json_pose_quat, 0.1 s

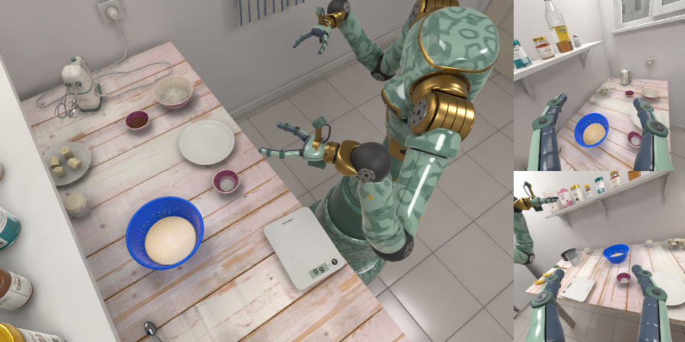R 326 -115 386, 40 91 -11, 88 -42 -23, 71, tips 0 -43 98, 0 39 99. L 350 317 533, 97 -20 -15, -23 -94 -26, 70, tips 0 42 99, 0 -39 100. Camera 307 690 1049, 10 -50 -86, -98 -20 0
{"right": {"position": [0.326, -0.115, 0.386], "rotation": [0.426, -0.668, -0.333, -0.512], "gripper": 0.071, "thumb": [0.000, -0.043, 0.098], "index": [0.000, 0.039, 0.099]}, "left": {"position": [0.350, 0.317, 0.533], "rotation": [0.019, -0.739, 0.175, -0.651], "gripper": 0.070, "thumb": [0.000, 0.042, 0.099], "index": [0.000, -0.039, 0.100]}}

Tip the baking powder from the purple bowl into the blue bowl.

{"right": {"position": [0.337, -0.117, 0.381], "rotation": [0.416, -0.696, -0.307, -0.499], "gripper": 0.058, "thumb": [0.000, -0.032, 0.099], "index": [0.000, 0.022, 0.100]}, "left": {"position": [0.366, 0.312, 0.508], "rotation": [0.052, -0.742, 0.241, -0.624], "gripper": 0.067, "thumb": [0.000, 0.038, 0.100], "index": [0.000, -0.032, 0.101]}}
